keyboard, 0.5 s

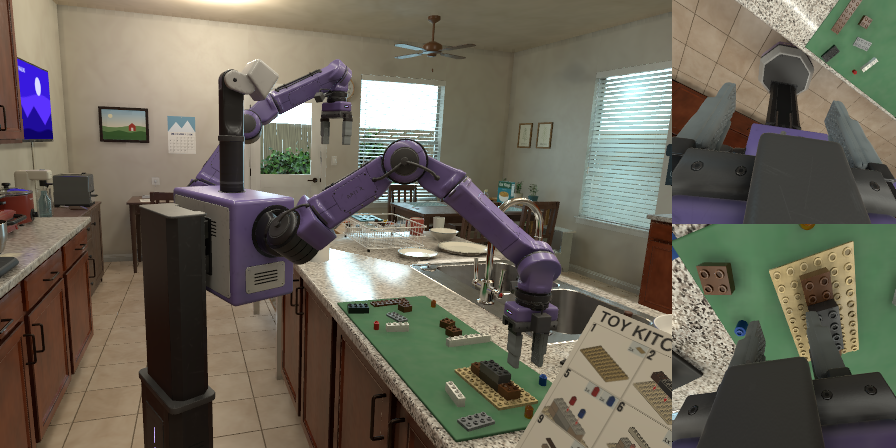R 412 439 893, 0 100 0, -98 0 -18, 44. L -2 -4 1518, 0 100 0, 66 0 -75, 94. Base. Camera 523, 1 18 98, 100 -3 0

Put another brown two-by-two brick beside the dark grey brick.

R> d52 f22 s22 e8
